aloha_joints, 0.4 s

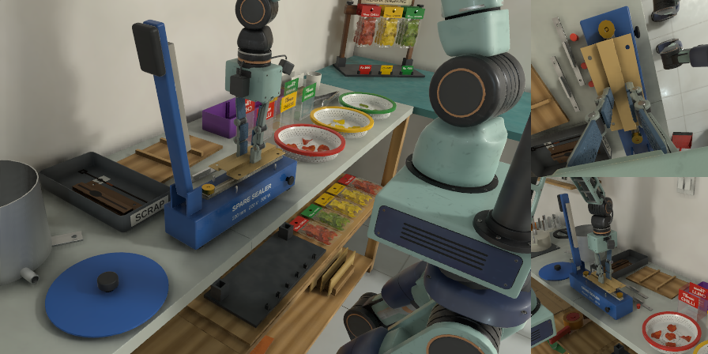R joints 14 21 25 125 -14 37 -67, 412 54 905, 0 0 -100, -100 4 0, 23. Torso joints 344. Base. Camera -65 735 1307, 47 -74 -49, -82 -57 7
[0.239, 0.364, 0.429, 2.173, -0.246, 0.648, -1.165, 0.17, 0.344, 0.000, 0.000, 0.000]

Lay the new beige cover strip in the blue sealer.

[0.226, 0.365, 0.431, 2.177, -0.247, 0.647, -1.150, 0.14, 0.344, 0.000, 0.000, 0.000]
